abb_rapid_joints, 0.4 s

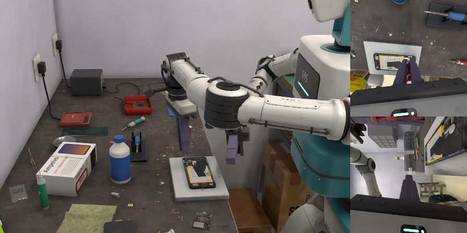R joints 31 65 -73 126 -8 21 -27, 313 -11 86, 16 99 -5, -17 -3 -99, 0. L joints 92 -5 -91 67 98 -90 -86, 442 -93 73, -10 -3 -99, 37 -93 -1, 11. Torso joints 273. Base. Camera 432 973 646, 3 -91 -41, -100 -4 1
T_ROB_R: MoveAbsJ [30.9,65.0,-73.0,126.1,-8.5,21.4,-27.1], vmax, fine, tool0;
T_ROB_R: g_MoveTo 0.0;
T_ROB_L: MoveAbsJ [92.2,-4.8,-90.7,67.2,98.5,-90.0,-86.1], vmax, fine, tool0;
T_ROB_L: g_MoveTo 11.2;
Set_torso [273.2];
Set_base [0.0,0.0,0.0];

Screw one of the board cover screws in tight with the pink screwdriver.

T_ROB_R: MoveAbsJ [30.1,64.5,-72.9,125.2,-8.4,21.9,-27.9], vmax, fine, tool0;
T_ROB_R: g_MoveTo 0.5;
T_ROB_L: MoveAbsJ [90.6,-10.5,-90.0,61.1,94.3,-95.2,-140.1], vmax, fine, tool0;
T_ROB_L: g_MoveTo 0.0;
Set_torso [279.0];
Set_base [0.0,0.1,0.0];
